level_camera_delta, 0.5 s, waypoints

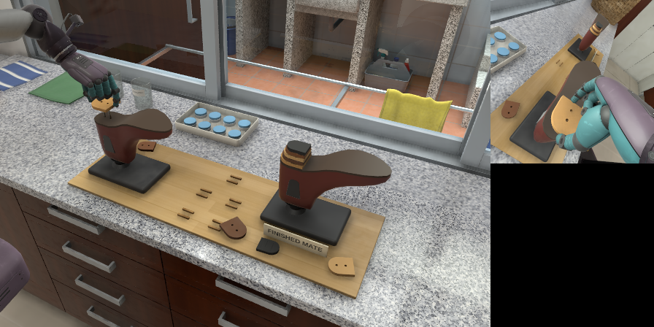R -366 554 988, 5 99 8, 94 -2 -35, 41, tips 15 6 124, 15 81 125, 6 43 68, -10 41 61, -21 40 55. Base. Camera 785, 0 61 79, 100 0 0

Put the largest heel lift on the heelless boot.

R499521500501501501486t500505500i500496500m500500501r500500500l500500500 B500500500
